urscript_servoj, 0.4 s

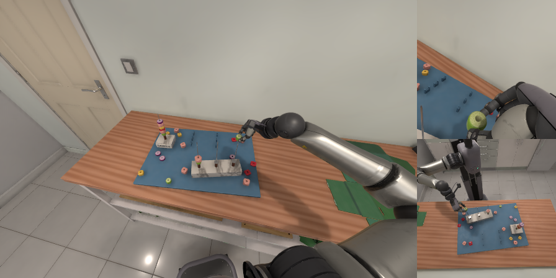R joints 150 87 42 124 80 55 -111, 479 -231 250, 16 47 -87, 95 -32 0, 10, tips 13 23 104, 13 54 105, 6 37 54, -8 36 48. Torso joints 821. Base. Camera 129 -21 635, 68 -16 -72, -23 -97 0
servoj([2.6109, 1.5213, 0.7314, 2.1568, 1.3952, 0.9670, -1.9291])
rq_move(223)
set_thumb([0.013, 0.023, 0.104])
set_index([0.013, 0.054, 0.105])
set_middle([0.006, 0.037, 0.054])
set_ring([-0.008, 0.036, 0.048])
set_torso([0.821])
set_base([0.000, 0.000, 0.0000])

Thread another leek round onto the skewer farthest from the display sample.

servoj([2.5986, 1.5391, 0.7193, 2.1640, 1.3715, 0.9540, -1.9306])
rq_move(255)
set_thumb([0.014, 0.036, 0.100])
set_index([0.015, 0.040, 0.101])
set_middle([0.006, 0.037, 0.053])
set_ring([-0.008, 0.035, 0.048])
set_base([0.000, 0.000, 0.0001])
